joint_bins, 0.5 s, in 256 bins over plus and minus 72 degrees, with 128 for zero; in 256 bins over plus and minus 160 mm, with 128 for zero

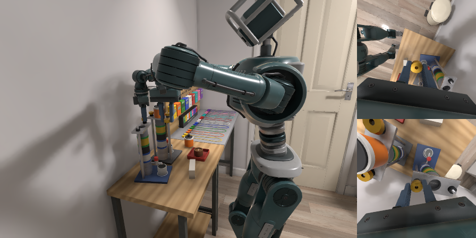R joints 101 15 -104 63 -76 85 -161, 572 -88 300, 0 0 -100, -46 89 0, 30. L joints 112 35 -99 110 109 -88 159, 400 110 362, -1 0 -100, 100 -7 -1, 27. Torso joints 483. Base. Camera 209 846 608, 18 -93 -31, -98 -18 -5

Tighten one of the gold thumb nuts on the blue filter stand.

132 127 120 128 134 124 227 42 128 128 128 128 128 128 128 42 128 128 128 128
